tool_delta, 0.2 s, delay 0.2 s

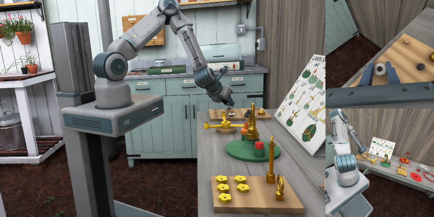R 296 313 1237, 57 67 48, 64 0 -77, 28. Base. Camera 365, -2 25 97, 100 7 0

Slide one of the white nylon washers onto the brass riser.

R491565417477501521494 B500500500
